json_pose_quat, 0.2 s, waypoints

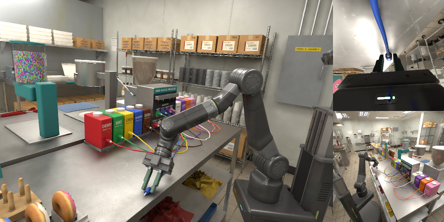R 598 275 17, 24 66 -71, -94 34 0, 26. Base. Camera 508 891 471, 7 -97 -25, -99 -9 7
{"arm": {"position": [0.598, 0.275, 0.017], "rotation": [0.314, -0.531, 0.756, 0.219], "gripper": 0.026}, "base": [0.000, 0.000, 0.000]}

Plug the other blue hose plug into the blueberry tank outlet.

{"arm": {"gripper": 0.000}}
